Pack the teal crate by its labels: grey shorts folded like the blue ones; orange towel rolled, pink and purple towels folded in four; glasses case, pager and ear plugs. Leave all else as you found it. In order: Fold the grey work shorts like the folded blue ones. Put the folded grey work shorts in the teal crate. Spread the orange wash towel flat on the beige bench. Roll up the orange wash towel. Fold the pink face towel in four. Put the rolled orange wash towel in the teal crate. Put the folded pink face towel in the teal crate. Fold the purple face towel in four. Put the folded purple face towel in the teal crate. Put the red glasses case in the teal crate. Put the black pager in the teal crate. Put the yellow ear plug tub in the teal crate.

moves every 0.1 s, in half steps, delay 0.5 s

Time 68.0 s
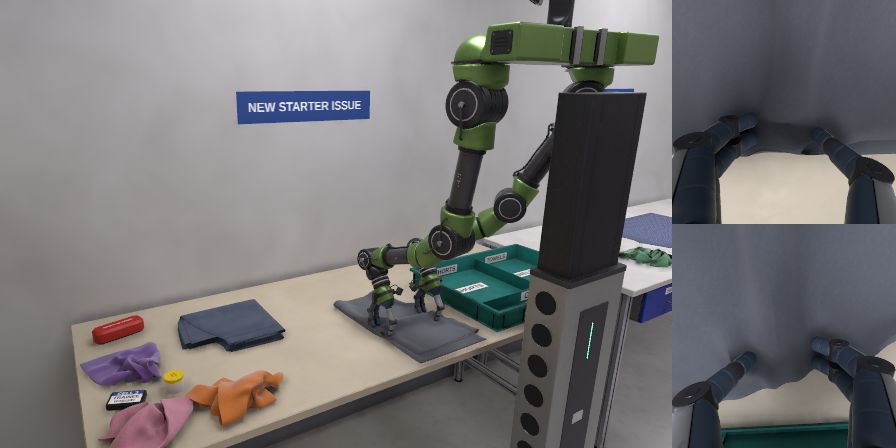C516 R580694650500600500449500586061t500460645i512538646m488539646e640592641 L536694624500600500551500414059t500539645i512463646m488463646e579602580

Rt500493500m500506500
R502500500t500491500i500510500m500507500 Lt500507500i500491500m500489499
hold
Rt500490499i500510500m500507500 Lt500507500i500492500m500490499
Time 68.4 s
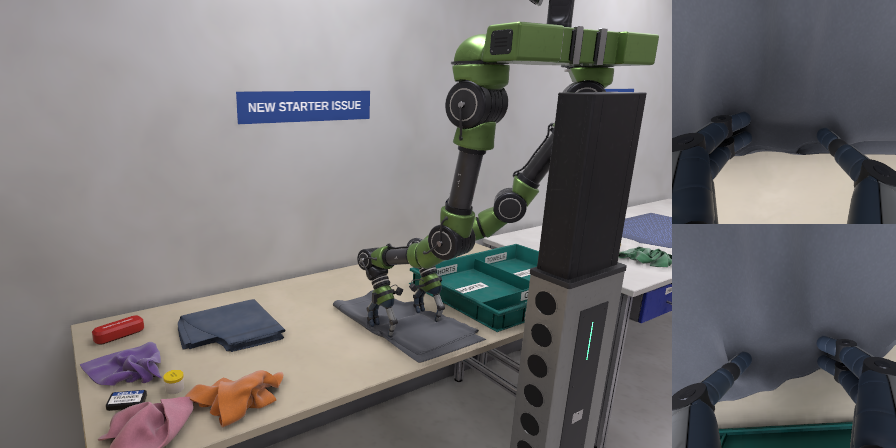C516 R580694650500600500449500586073t500455645i512544646m488545646e640592641 L536694624500600500551500414073t500546645i512455646m488456646e579602580

Rt500491499
Rt500489499i500508499m500507500 L500498500t500507500i500492499m500490499
Rm500504500 Li500493500m500493500
Ri500504499m500500501 Lm500496500
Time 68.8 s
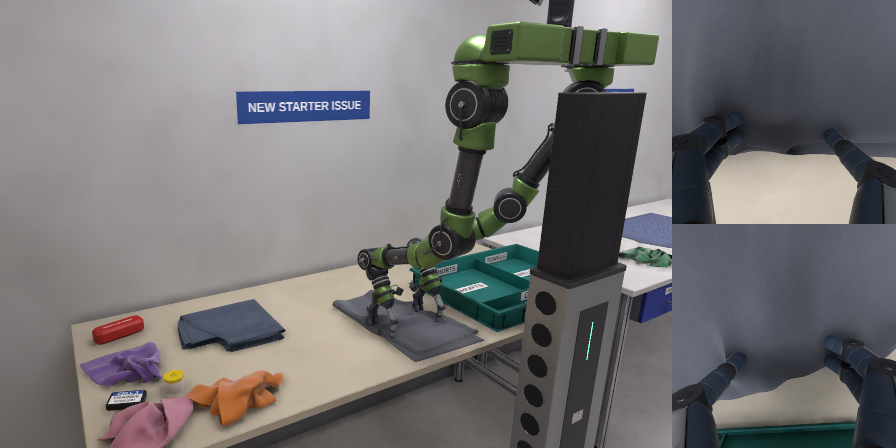C516 R580694650500600500449500586086t500449645i512552646m488552646e640592641 L536694624500600500551500414089t500553645i512447646m488448646e579602580

Rt500506501i500495501m500494501 Lt500493501i500505501m500507502
Rt500520501i500484502m500485501 L502500500t500480501i500517501m500518502
Rt500533499i500474502m500476501 Lt500466499i500527500m500528501
Rt500533496i500473500m500475499 Lt500465496i500529499m500530499
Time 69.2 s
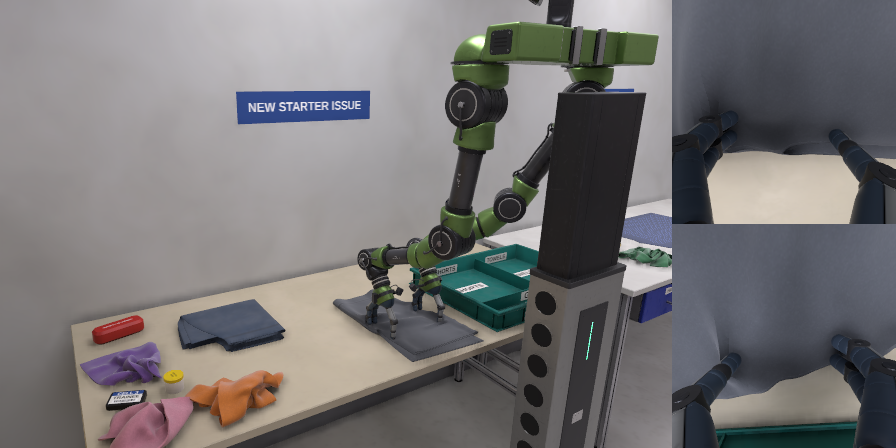C516 R580694650500600500449500586102t500441645i512560646m488560646e640592641 L536694624500600500551500414104t500561645i512441646m488438645e579602580

Rt500523495i500477498m500480498 Lt500474494i500524497m500525497
Rt500514497i500481497m500484497 Lt500484496i500519497m500520497
R502500498t500505500i500488499m500490499 Lt500495500i500511499m500512499
Rt500501502m500495500 Lt500500502m500505500
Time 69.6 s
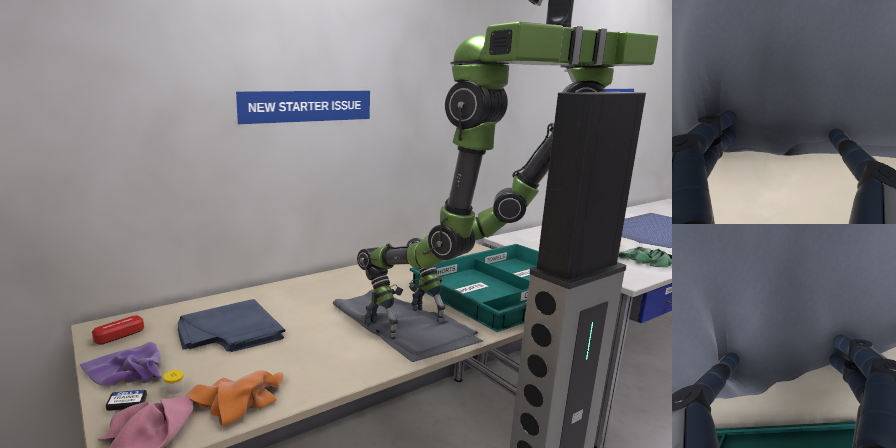C516 R580694650500600500449500586087t500450646i512555647m488552647e640592641 L536694624500600500551500414087t500550646i512447647m488446647e579602580

Lt500503503i500502501m500502501
hold
Rt500499501i500499501m500500501 Lt500502502i500500501m500500501
hold
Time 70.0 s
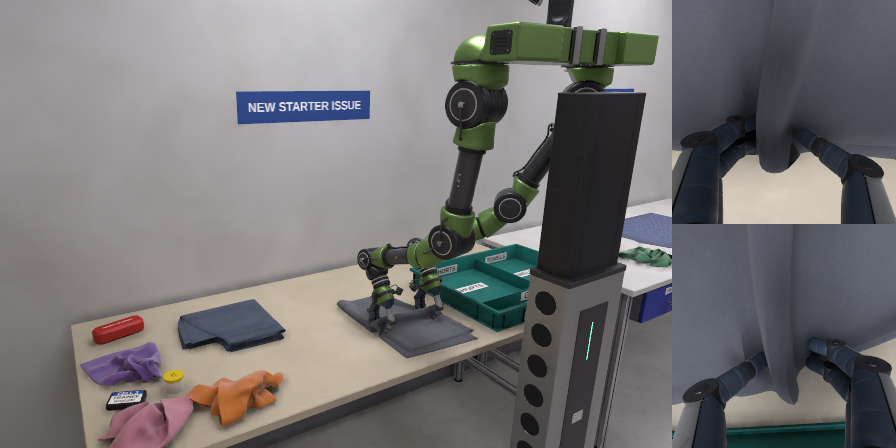C516 R580694650500600500449500586032t500479642i512529645m488527645e641592641 L536694624500600500551500414026t500518641i512476644m488475644e579602580

R502498500502500502500t500497501i500500501m500501501 L502498500t500503501i500499501m500499501
R504494504506500504500t500487503i500511502m500512502 L504494504506500502500t500514503i500488503m500488503
R504488506510500506500t500493501i500504500m500505500 L504488506510500506500t500507501i500495501m500495501
R504482508512500506500t500485500i500512500m500512500 L504482508514500508500t500514500i500487500m500487500
R506480508514500508500t500496499i500502499m500502499 L506480508514500508500t500503499i500497499m500498499
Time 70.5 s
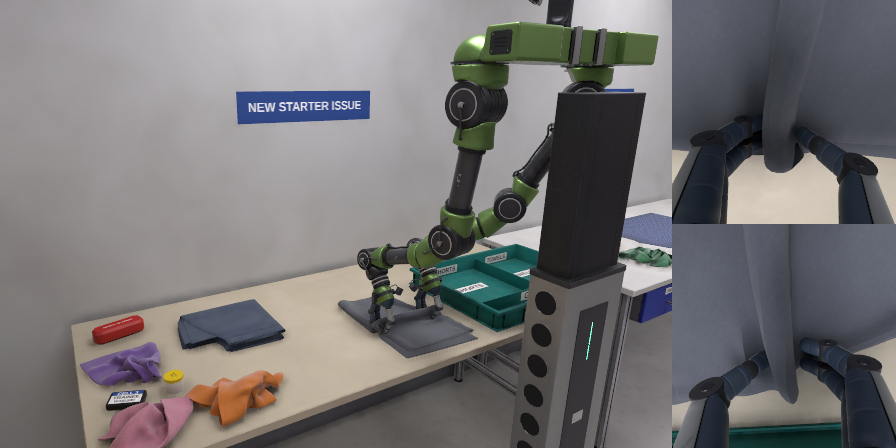C516 R580694650500600500449500586030t500478644i512525646m488525646e640592641 L536694624500600500551500414026t500521644i512478646m488477646e579602580

R506478510514500508500t500490500i500509500m500509500 L506480510514500508500t500510499i500490499m500491499
R506482508514500508500t500485500i500515500m500515500 L504482508514500508500t500514500i500485500m500485500
R504492506t500477500i500523500m500522500 L504492506t500522500i500477500m500477500
R502500502t500474500i500526500m500526500 L502500502t500526500i500474500m500474500
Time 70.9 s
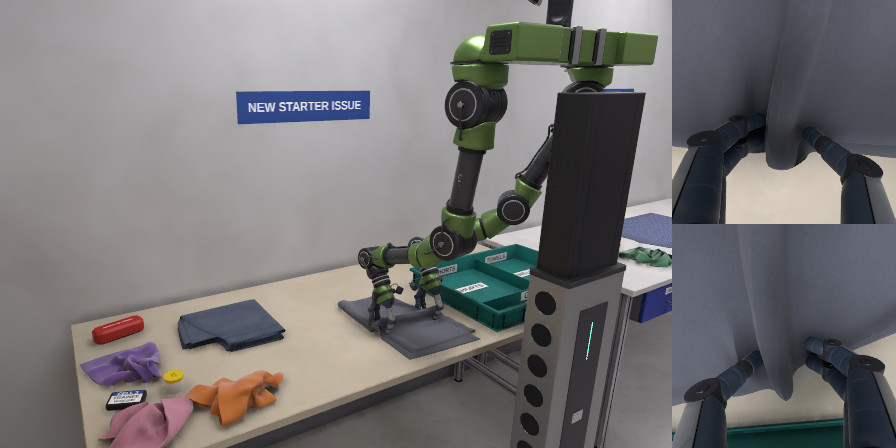C516 R580693651498600503449496586044t500470646i512531647m488531647e643594640 L536693625498600503551503414041t500530646i512472647m488471647e580602579

R502508500t500477500i500526499m500526499 L502508502t500526500i500473500m500476500
R502510498i500518499m500518499 L502508500t500520499i500484500m500480499
R506506492t500489499 L504506496i500490499
R510504486 L506502492
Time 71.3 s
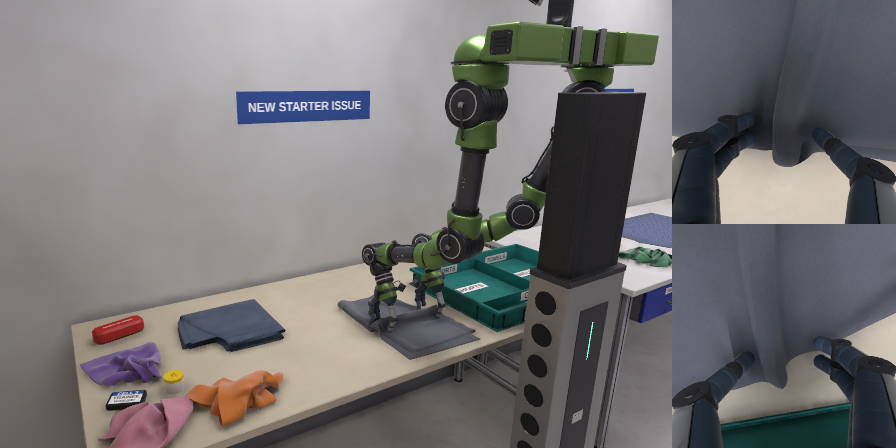C516 R581690652493599511450487585080t500451646i512548647m488548647e651597637 L537690626494599511551513415076t500547646i512454647m488454647e584603574

R515500480t500495499 L508500488t500501500m500499500
R515500478 L508498488
R515500476 L508498488i500499500
R515500476 L508500488
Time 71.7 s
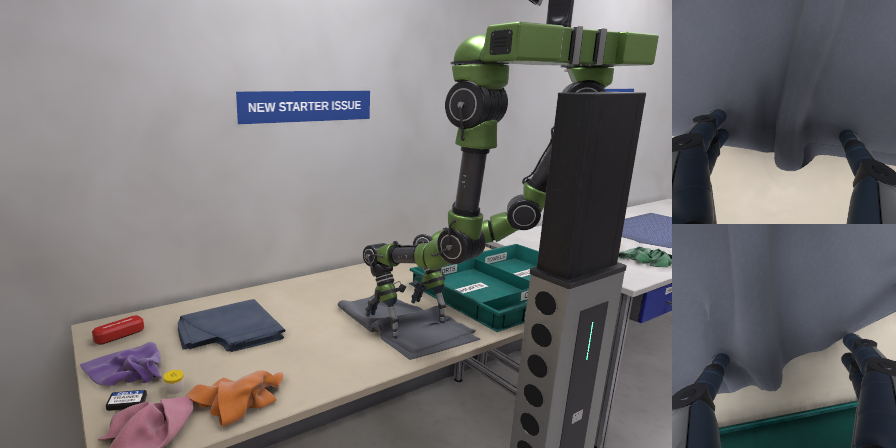C516 R581691653493599512450486585126t500429646i512573646m488573647e651597637 L537691627493599512551514415126t500573645i512429647m488428647e584603574

R515500478t500501500 L508500488
R515500478 L508500488
R515500478t500501500 L508500488t500499501
R515500480 L508498488
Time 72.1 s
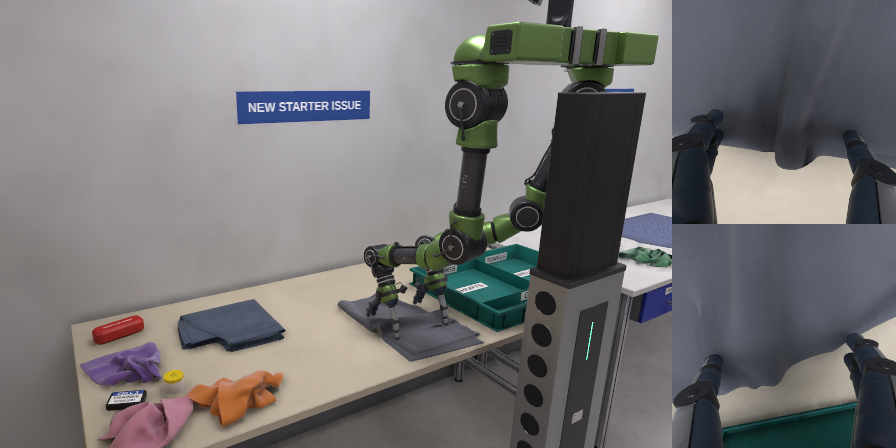C516 R583691649493599512450486585126t500423645i512574646m488574646e653598636 L538691625493599512550514415126t500575645i512426647m488426646e585603572

R510500486 L506498492
R506500492
hold
hold
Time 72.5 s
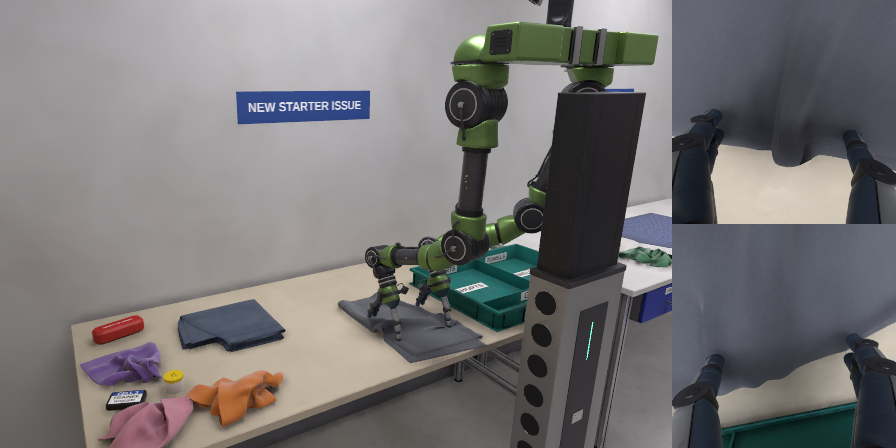C516 R584691646493599512450486585126t500424645i512574646m488574646e656599634 L538692623493599512551514415126t500575645i512426647m488426646e586603571

R502482506506504504500 L502482504506496502500t500501499
R500464514510508508500 L502464508512490504500
R499450518514512510500 L502450512516486507500
R499444524514516512500t500504500i500495500m500495500 L501444518516484507500t500496500i500504500m500505500
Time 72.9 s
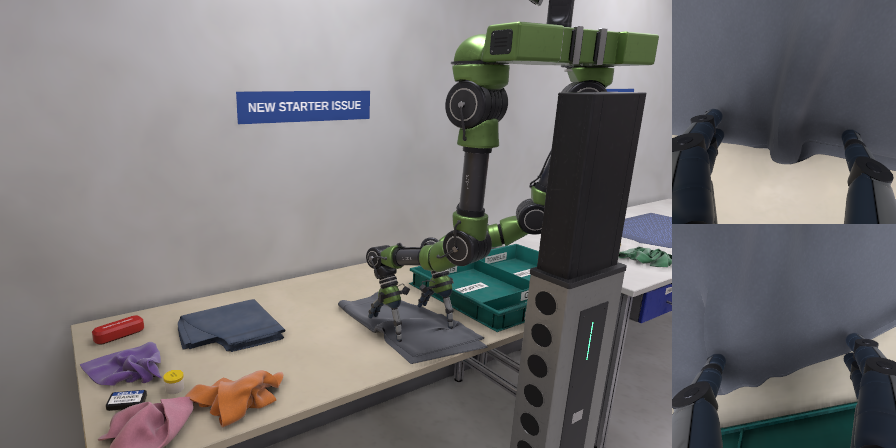C516 R586691644493599512450486585126t500425646i512574646m488574646e658599633 L539691622493599512551514415126t500574646i512426647m488426646e587603570

R498444548508526510500t500505502i500496502m500496502 L495450540516476507500t500495502i500504501m500504501
R496446576502536510500t500515505i500488504m500489504 L488458568516466505500t500485504i500511503m500511503
R495450598498542510500t500504500i500496500m500496500 L483464587516458503500t500496500i500504500m500504500
R498450608496546510500t500505498i500494498m500494498 L483464595514454498500t500496498i500506499m500507499
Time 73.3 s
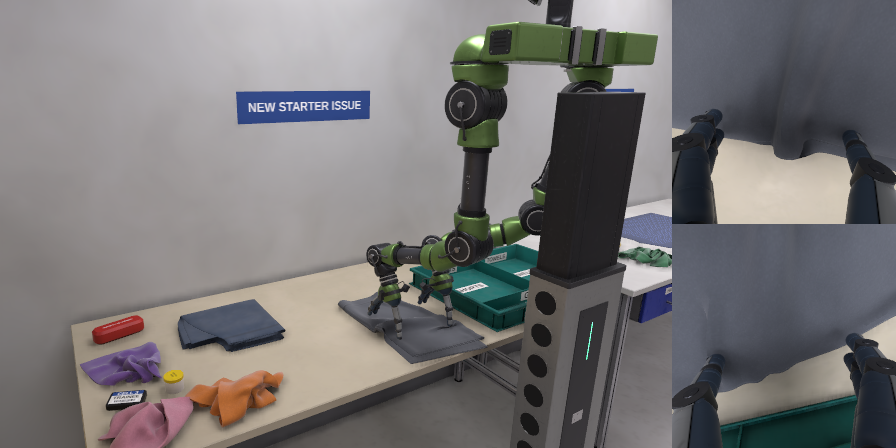C516 R585688646491598515452483586126t500425645i512574646m488574646e660600633 L539688623492598515553517417126t500575645i512426647m488426646e589603569

R504450612496546510500t500504497i500495498m500495498 L489464594514454496500t500495497i500507498m500507498
R512448610496546510500t500508499i500492499m500492499 L493460592512454492500t500496500i500502500m500502500
R520448611498546510500t500508500i500495500m500494500 L499458588512454490500t500482502i500513502m500513502
R526448611498544510500t500508501i500493501m500493501 L505456586510456488500t500495500i500505500m500506500
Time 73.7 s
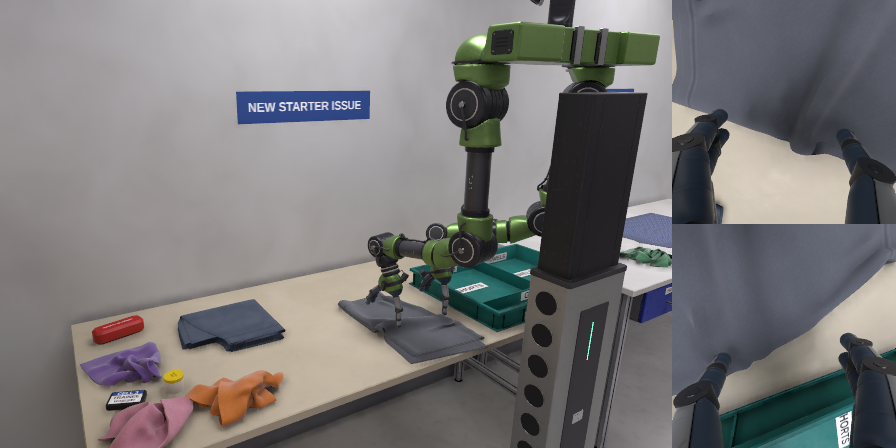C516 R585679654488597520467477592116t500434648i512566649m488567649e665601632 L538681631485596522563526427116t500566648i512433648m488433648e590603567

R532446611498544512500t500501500i500498500m500499500 L511454584508456486500t500492499i500508499m500508499
R536446611496544512500t500506499i500491499m500491499 L515452585507458484500t500494498i500506498m500507498
R542446609498544512500t500509499i500491499m500491499 L519450585505458480500t500491499i500509499m500509499
R547448604498542510500t500510499i500490499m500490499 L522452577503462480500t500498500i500501500m500502500
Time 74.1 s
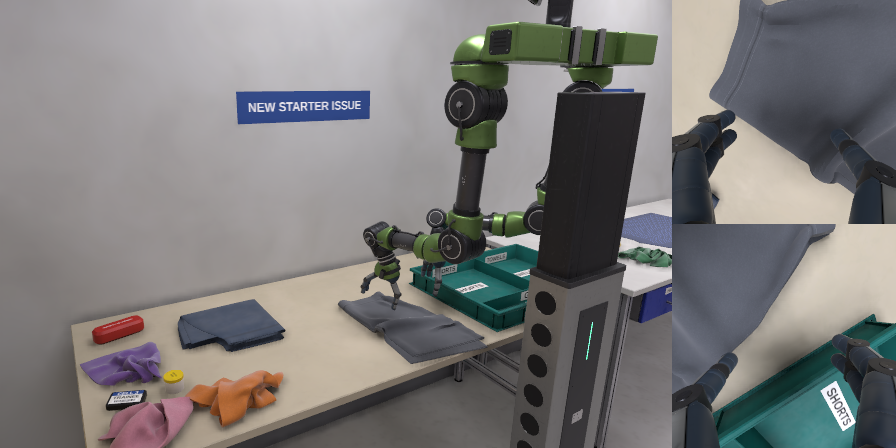C516 R585671672488597520493479597101t500440646i512558647m488559647e665601636 L535675646481595524580529448105t500561646i512439647m488439647e585603573

R538462573498530506500t500507500i500494500m500495500 L518464555503472484500t500485499i500512500m500512500
Rt500519498i500485499m500485499 L511478528t500499500i500501500m500501500
Rt500505500i500496500m500496500 Lt500486498i500511499m500511499
Rt500497500i500501500m500501500 Lt500505500i500500499m500498500
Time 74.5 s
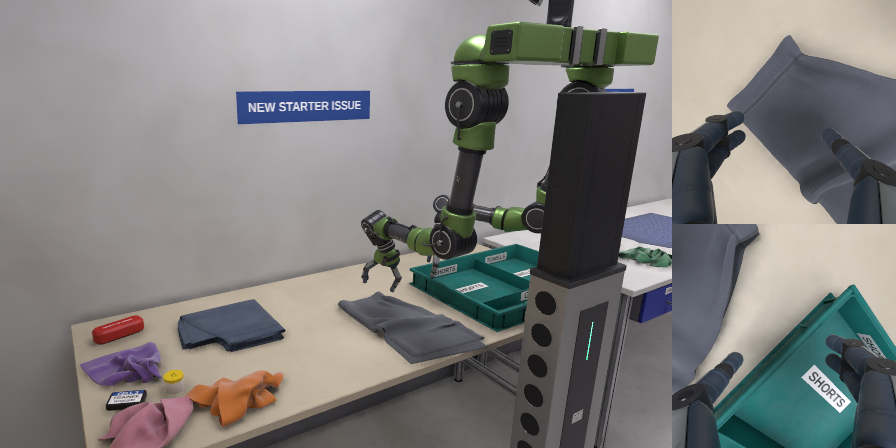C516 R591662693487597521521482596083t500449646i512549647m488550647e667601640 L537667662483596523594523474078t500547646i512451647m488452647e579602582

L502498498i500499500m500498500
Rm500503500
Lt500503500
B500503500
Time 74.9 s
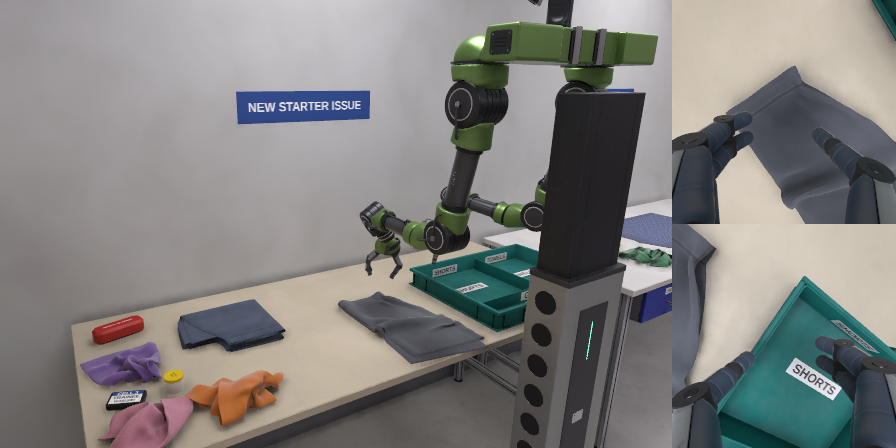C516 R595657702487597522534484593059t500463645i512539646m488539646e668600642 L539663669486597522597517485066t500540646i512457647m488458647e577601586

B498511500
R500498498 B497523500
R496498494502500500500 B495535500
B494545500
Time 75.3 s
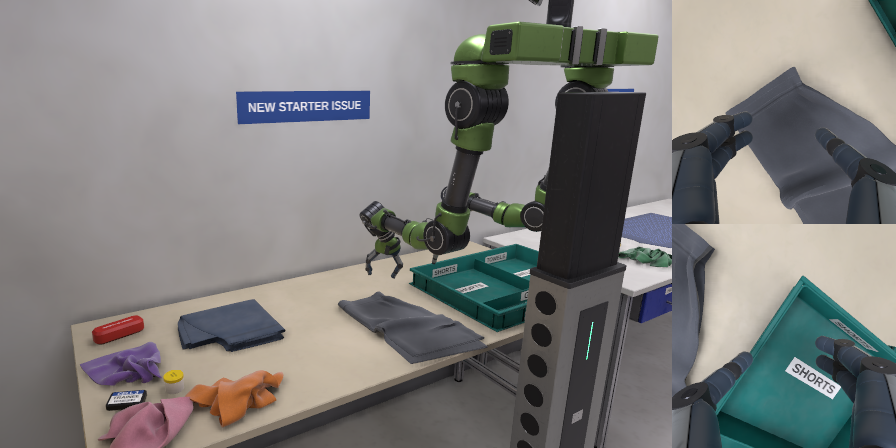C516 R595657702487597522534484593069t500456645i512542646m488543646e668600642 L539662669487597522598517486069t500544645i512457647m488458647e577601586

B493552500
B492556500
B492557500
B492556500
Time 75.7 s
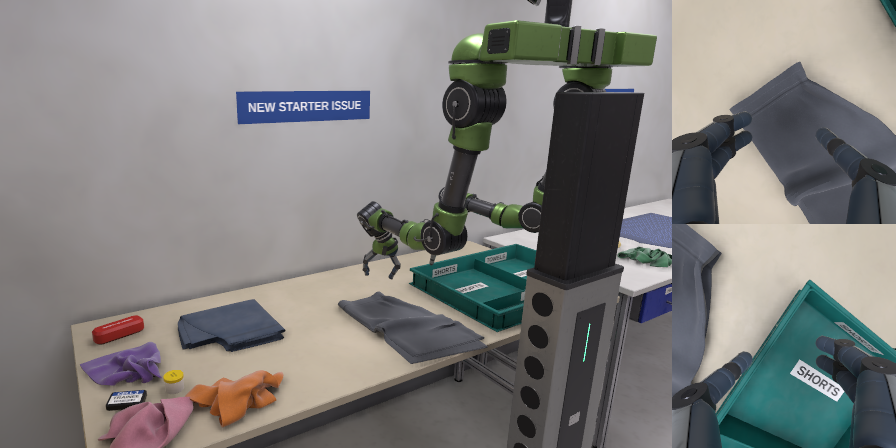C516 R589657697486597522534484593070t500456645i512542646m488543646e660600637 L533662664486597522597517486070t500544645i512457647m488457647e569601580

B493551500
B494545500
B495536500
B496526500
